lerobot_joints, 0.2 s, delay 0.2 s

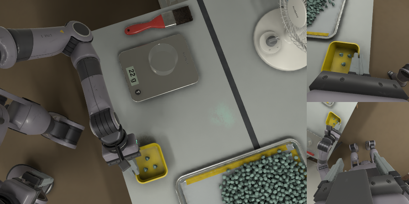R joints 134 0 -93 76 -46 97 -102, 339 42 1127, 0 0 -100, 0 -100 0, 94. L joints 21 38 -31 118 -140 70 -5, 469 168 786, 53 -37 -76, -71 -69 -15, 3. Torso joints 297. Camera 513 221 1790, -8 15 -99, 90 44 -1
{"right_j1.pos": 134.4, "right_j2.pos": 0.1, "right_j3.pos": -93.3, "right_j4.pos": 76.0, "right_j5.pos": -46.0, "right_j6.pos": 97.5, "right_j7.pos": -102.4, "right_grip.pos": 100, "left_j1.pos": 20.8, "left_j2.pos": 38.0, "left_j3.pos": -31.5, "left_j4.pos": 118.0, "left_j5.pos": -140.1, "left_j6.pos": 70.4, "left_j7.pos": -4.7, "left_grip.pos": 3, "t1.pos": 297.1}

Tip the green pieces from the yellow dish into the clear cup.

{"right_j1.pos": 134.4, "right_j2.pos": 0.1, "right_j3.pos": -93.3, "right_j4.pos": 76.0, "right_j5.pos": -46.0, "right_j6.pos": 97.5, "right_j7.pos": -102.4, "right_grip.pos": 100, "left_j1.pos": 25.6, "left_j2.pos": 38.4, "left_j3.pos": -26.3, "left_j4.pos": 123.3, "left_j5.pos": -134.8, "left_j6.pos": 83.7, "left_j7.pos": 7.5, "left_grip.pos": 0, "t1.pos": 297.1}
